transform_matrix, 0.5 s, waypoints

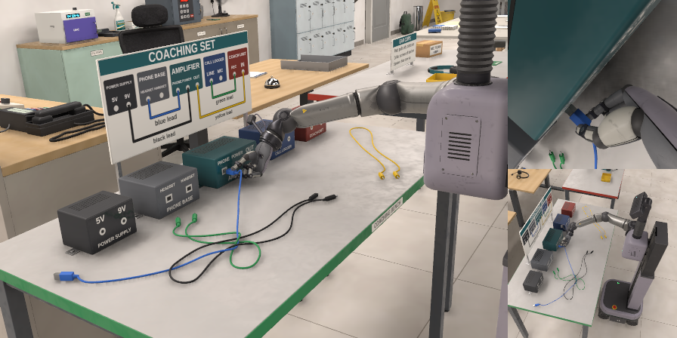R 639 4 45, 26 96 -7, 7 -9 -99, 0, tips 14 31 104, 13 50 106, 5 33 54, -9 36 47. Base. Camera -219 1107 546, 55 -76 -34, -82 -57 -6
matrix: 0.963 0.070 0.259 0.639 -0.253 -0.087 0.964 0.004 0.090 -0.994 -0.066 0.045; gripper: 0.000; thumb: 0.014 0.031 0.104; index: 0.013 0.050 0.106; middle: 0.005 0.033 0.054; ring: -0.009 0.036 0.047
base: 0.000 0.000 0.000

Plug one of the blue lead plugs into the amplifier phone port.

matrix: 0.963 0.071 0.260 0.659 -0.253 -0.086 0.964 0.004 0.091 -0.994 -0.065 0.052; thumb: 0.018 0.064 0.085; index: 0.021 0.016 0.085; middle: 0.006 0.036 0.056; ring: -0.008 0.035 0.050
